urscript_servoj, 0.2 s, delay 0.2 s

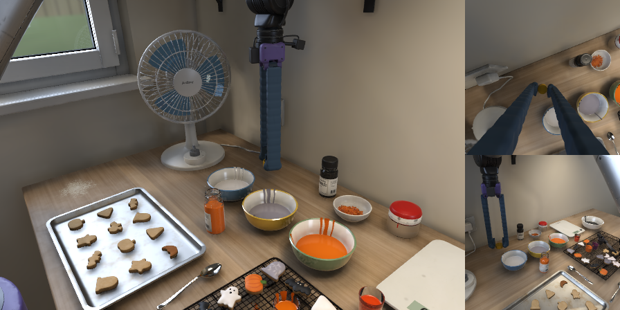R joints 43 34 83 0 63 -149, 587 -516 64, 0 0 -100, -96 -29 0, 37. Torso joints 50. Camera -263 -571 476, 89 17 -43, 16 -99 -5
servoj([0.7471, 0.5972, 1.4513, -0.0012, 1.0963, -2.6091])
rq_move(205)
set_torso([0.050])

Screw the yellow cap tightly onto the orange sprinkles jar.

servoj([0.7612, 0.5143, 1.5891, -0.0078, 0.9546, -2.6237])
rq_move(218)
